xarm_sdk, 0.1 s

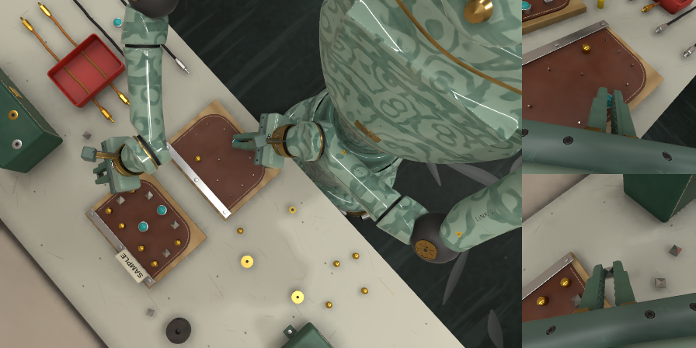R 553 -386 63, 55 -42 -72, -60 -80 0, 13. L 297 -201 45, 41 -65 -63, -85 -53 -1, 7. Base. Camera 404 -40 1125, -8 -7 -99, -64 77 -1
right.set_servo_cartesian([553.1, -386.0, 63.0, 179.7, -44.1, -36.8])
right.set_gripper_position(102)
left.set_servo_cartesian([296.6, -201.3, 45.4, -179.1, -50.6, -58.9])
left.set_gripper_position(57)
base.move(0.0, 0.0, 0.0)

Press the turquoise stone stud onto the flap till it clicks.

right.set_servo_cartesian([504.5, -366.2, 64.6, 179.2, -43.5, -30.0])
right.set_gripper_position(1)
left.set_servo_cartesian([296.5, -199.4, 57.1, -179.4, -49.9, -58.7])
left.set_gripper_position(66)
base.move(0.1, 0.0, 0.0)
